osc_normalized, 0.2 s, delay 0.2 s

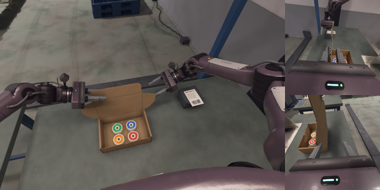R 573 -179 184, -1 87 -50, 100 1 0, 70. L 522 70 272, 1 -94 -34, -100 -1 0, 22. Base. Head -13 53. Camera 129 -17 764, 58 -13 -80, -22 -97 0

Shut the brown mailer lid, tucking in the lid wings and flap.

[0.000, 0.000, 0.000, 0.000, 0.000, 0.000, -0.27, 0.000, 0.000, 0.000, 0.000, 0.000, 0.000, 0.99, 0.000, 0.000, 0.000, 0.000, 0.000]
